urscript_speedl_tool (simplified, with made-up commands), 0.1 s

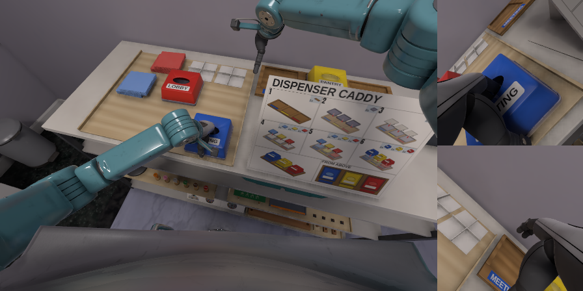R 134 369 557, 0 100 0, 25 0 97, 96, tips 15 -32 110, 21 125 111, 4 126 113. L -43 535 314, -3 99 -10, -34 -10 -94, 29, tips 14 -9 125, 21 -74 125, 5 -32 97. Base. Camera 566, 0 86 51, 100 0 0

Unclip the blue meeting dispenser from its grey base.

right: speedl(in_tool([0.000, 0.000, 0.000, 0.00, 0.00, 0.00]), a=5)
right: rq_move(0)
right: set_thumb([0.000, 0.000, 0.000])
right: set_index([0.000, 0.000, 0.000])
right: set_middle([0.000, 0.000, 0.000])
left: speedl(in_tool([0.000, 0.000, 0.000, 0.00, 0.00, 0.00]), a=5)
left: rq_move(188)
left: set_thumb([0.000, 0.000, 0.000])
left: set_index([0.000, 0.000, 0.000])
left: set_middle([0.005, 0.017, -0.049])
set_base([0.000, 0.000, 0.00])
